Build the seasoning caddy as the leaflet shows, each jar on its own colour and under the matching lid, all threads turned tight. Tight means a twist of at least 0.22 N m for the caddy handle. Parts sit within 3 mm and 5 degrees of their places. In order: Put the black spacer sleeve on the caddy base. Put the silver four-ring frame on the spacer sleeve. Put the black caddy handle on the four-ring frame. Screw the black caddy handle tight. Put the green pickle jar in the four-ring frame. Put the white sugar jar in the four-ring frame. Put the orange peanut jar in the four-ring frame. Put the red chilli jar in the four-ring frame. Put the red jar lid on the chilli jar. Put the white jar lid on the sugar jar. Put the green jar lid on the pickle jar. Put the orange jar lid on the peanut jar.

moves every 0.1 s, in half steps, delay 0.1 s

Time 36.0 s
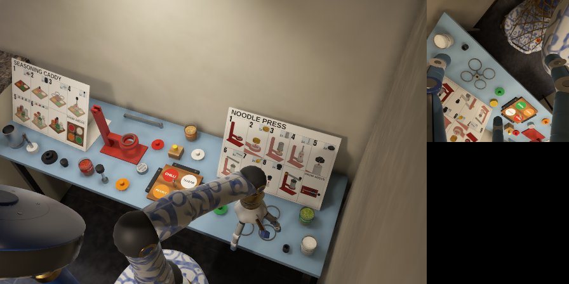C552 R511786391499600500401499515142t500418647i571541647m429541647e448699346

hold
R510508502500504500500t500506500i495497500m505497500
R525520508500508498500t500512500i490494500m510494500
R544534514500518498500t500511500i490494500m510494500
R559546520500532500500t500509499i491495499m509495499
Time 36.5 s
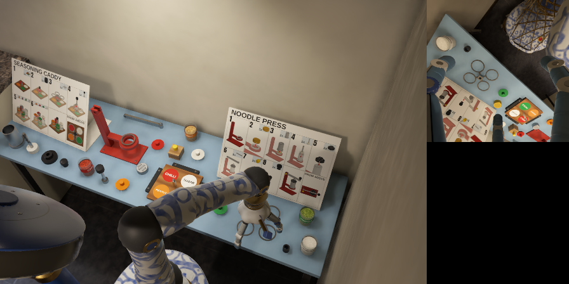C552 R516790393500600500403500522126t500429647i562536647m438536647e453699352

R568556524500544500500t500506500i491495500m509495500
R575560524500552498500t500505500i490495500m510495500
R575562524500552498500t500506500i490494500m510494500
R575560524502550499500t500507500i490494500m510494500
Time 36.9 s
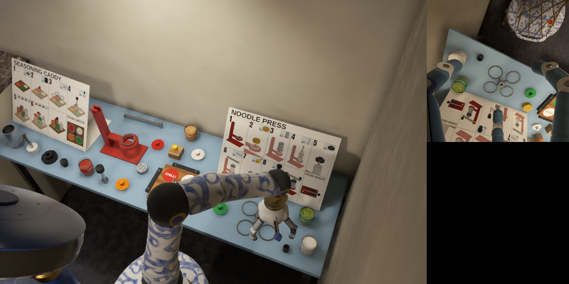C552 R532803398499600499417499556105t500436647i551530647m449530647e467702369

R565552521503540497500t500508500i490494500m510494500
R550540516501528496500t500508500i490494500m510494500
R528524511500516498500t500508500i490494500m510494500
R511508505t500508500i490494500m510494500
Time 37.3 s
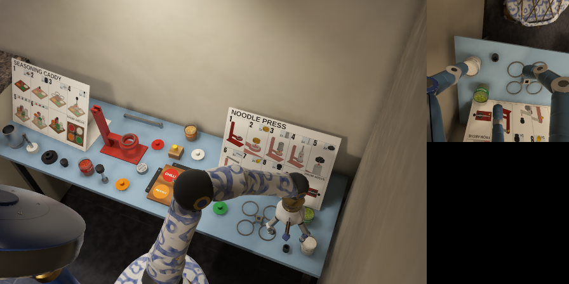C552 R543812402499600499432500573081t500446647i539523647m461523647e478708378

R502500500t500509500i489494500m511494500
Rt500510500i489494500m511494500
Rt500512500i491495500m509495500
Rt500512500i495497500m505497500
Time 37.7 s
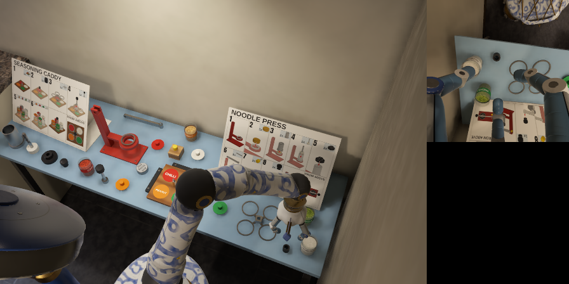C552 R543812402500600500432500573054t500458647i527516647m473516647e478708378

Rt500512500i497498500m503498500
Rt500502499i496498499m504498499
Rt500508497i487492495m513492495
R500502500t500504500i499500500m501500500
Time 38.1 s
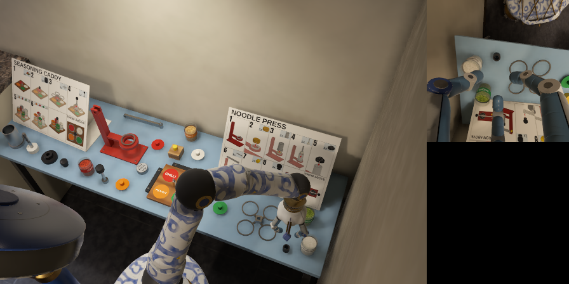C552 R543812402500600500432500573039t500467646i522513646m478513646e478708378

R502514500t500506499i495497498m505497498
R502532500t500498501i506504502m494504502
R501554502t500499501i503501501m497501501
R503572503t500501501i505503502m495503502
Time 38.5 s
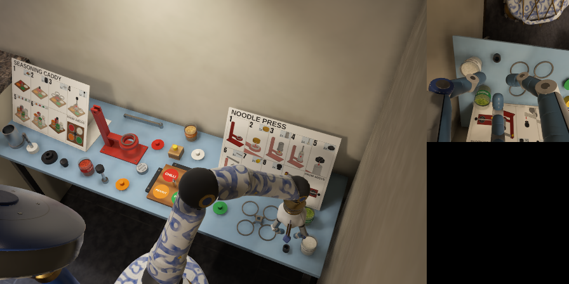C552 R543820402500600500432500573037t500470646i521512646m479513646e481710381

R504582501
R502582500t500502500
R502566500
R502546500
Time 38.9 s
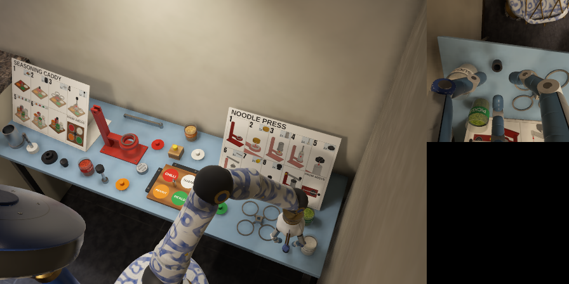C552 R544837403499600500432500573039t500472646i524514647m476514647e489717386

R500526500
hold
hold
hold
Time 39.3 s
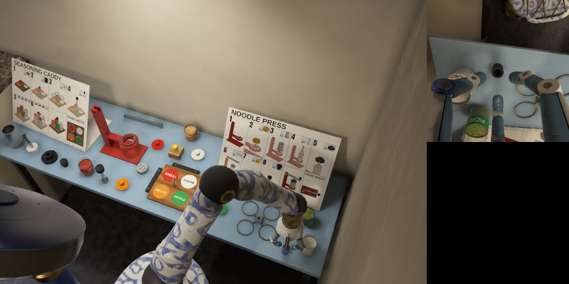C552 R544840403500600500432500573039t500472646i524514647m476514647e491719387

R500520500
R500542500
R502546500
R500540500
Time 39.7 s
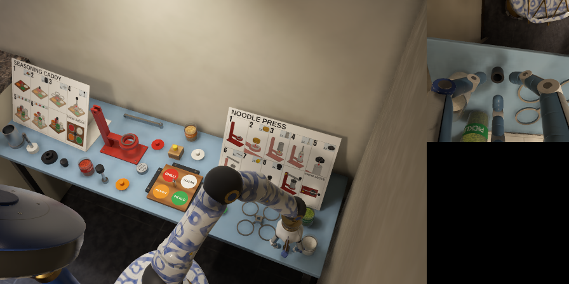C552 R544847403500600500432500573039t500472646i524514647m476514647e494722389

R500532500
R500524500
R500512500
hold
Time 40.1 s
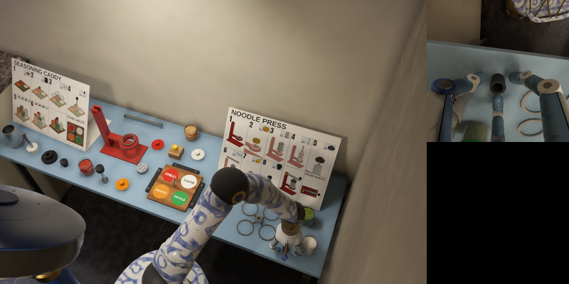C552 R544853403500600500432500573039t500472646i524514647m476514647e497725390

hold
Rt500502500i497498500m503498500
Rt500508500i495497500m505497500
Rt500510500
Rt500505500i495497500m505497500
Rt500504500i495497500m505497500
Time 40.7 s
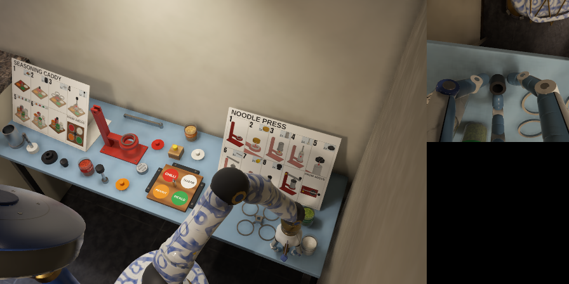C552 R544853403500600500432500573028t500480647i520512647m480512647e497725390

Rt500502499i496498498m504498498
Rt500506498i493496497m507496497
Rt500501500i498498499m502499499
Rt500504498i495496498m505497498
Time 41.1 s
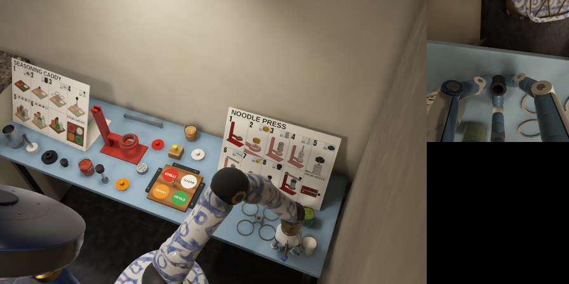C552 R544853403500600500432500573020t500483646i516510646m485509646e497725390

Rt500505498i492495497m507496497
Rt500506497
Rm507496497
Ri492495496
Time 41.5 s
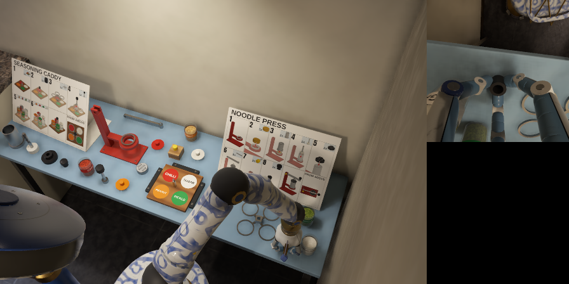C552 R544853403500600500432500573018t500483646i515509646m485508646e497725390

Rt500506498
R500496500m507496497
R498474501i491494496m508496497
R493450504m508496496e466472496
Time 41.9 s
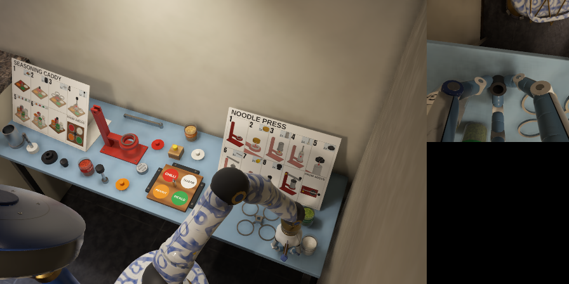C552 R544852403500600500432500573018t500483646i515509646m486508646e496724389

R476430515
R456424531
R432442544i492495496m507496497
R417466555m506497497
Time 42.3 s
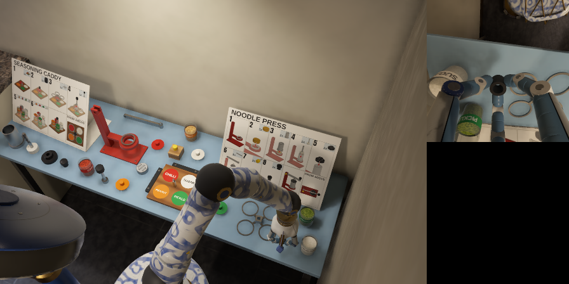C552 R537837408501600500432500573018t500483646i516509647m486508646e482715388

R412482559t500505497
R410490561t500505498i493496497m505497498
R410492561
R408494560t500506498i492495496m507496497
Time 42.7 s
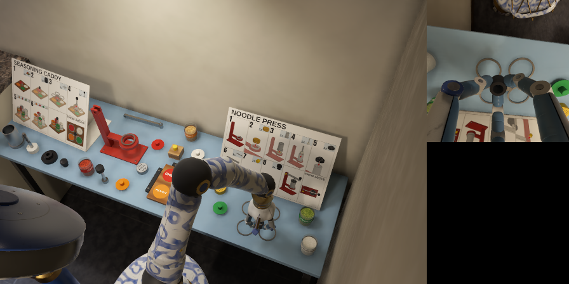C552 R517833421501600500432501573018t500483646i516509647m485508646e470711389

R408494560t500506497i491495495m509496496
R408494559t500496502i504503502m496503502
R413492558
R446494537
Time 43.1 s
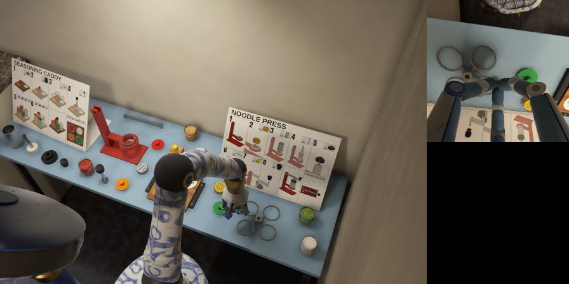C552 R497832434501600499432501573008t500486645i510506644m490506644e460710392

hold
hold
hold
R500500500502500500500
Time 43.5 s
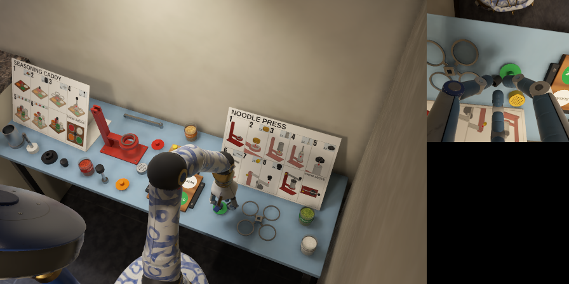C552 R493831437500600499432501573018t500483647i514508646m486508646e460710392

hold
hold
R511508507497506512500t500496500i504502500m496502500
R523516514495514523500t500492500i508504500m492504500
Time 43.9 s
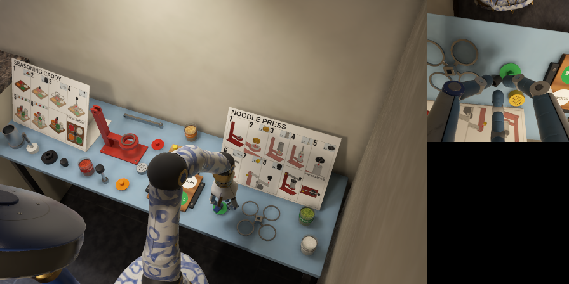C552 R493831437499600500433499574018t500483647i514509646m486509646e462711393

R533520516495518532500
R531520516498522536500
R531520516499524541500
R534520514500524543500
